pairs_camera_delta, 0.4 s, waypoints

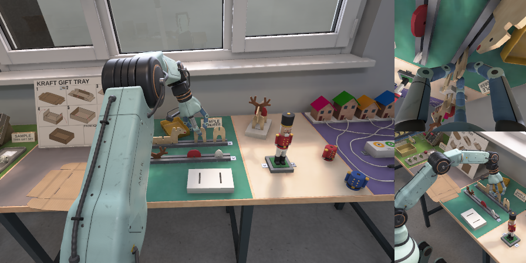R 9 -6 881, 36 79 50, 0 -53 85, 26, tips 0 -20 147, 19 11 146, -18 11 146. Base. Camera 537, -5 -85 -53

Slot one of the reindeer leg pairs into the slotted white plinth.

position x=+0 y=+4 z=+3 rotation rx=+0.0 ry=+0.0 rz=+0.0 grip=-14 thumb thumb_x=+0 thumb_y=+8 thumb_z=+0 index index_x=-6 index_y=-4 index_z=+0 middle middle_x=+6 middle_y=-4 middle_z=+0 | base forward=+0 left=+0 turn_left=+0.0
